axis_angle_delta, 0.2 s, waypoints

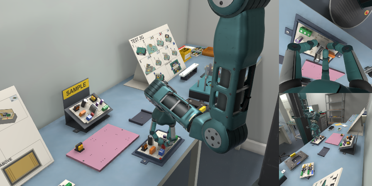R 343 -102 50, 0 0 -100, -22 98 0, 23, tips 0 -34 152, 12 7 150, -11 6 150. Base. Camera -229 600 692, 63 -63 -44, -71 -71 0

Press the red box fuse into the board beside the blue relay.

position: 0.0 0.0 0.0; rotation: -0.08 0.80 0.60 1.3; gripper: 0.8; thumb: 0.0 0.0 0.0; index: -1.2 -0.7 -0.6; middle: 1.1 -0.7 -0.7
base: 0.0 0.0 0.0
